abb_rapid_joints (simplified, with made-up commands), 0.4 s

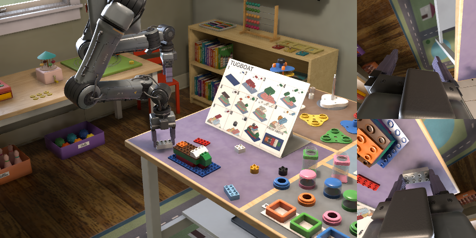R joints -36 9 -37 114 56 -73 68, 146 -131 30, 0 0 -100, -100 -4 0, 63. L joints -33 -2 9 131 19 -99 -27, 233 316 139, 0 0 -100, 0 -100 0, 94. Torso joints 625. Base. Camera -49 -1820 952, 14 89 -44, 99 -17 -3
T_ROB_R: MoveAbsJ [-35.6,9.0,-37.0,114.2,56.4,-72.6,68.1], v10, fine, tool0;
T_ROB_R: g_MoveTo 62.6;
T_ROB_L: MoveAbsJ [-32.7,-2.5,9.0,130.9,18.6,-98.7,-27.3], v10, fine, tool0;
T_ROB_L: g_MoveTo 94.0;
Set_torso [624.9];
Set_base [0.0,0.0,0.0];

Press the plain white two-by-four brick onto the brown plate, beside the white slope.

T_ROB_R: MoveAbsJ [-26.5,24.9,-46.7,124.0,64.6,-86.1,66.1], v200, fine, tool0;
T_ROB_R: g_MoveTo 53.0;
T_ROB_L: MoveAbsJ [-32.7,-2.4,9.1,131.2,18.6,-99.0,-27.3], v10, fine, tool0;
Set_torso [623.7];
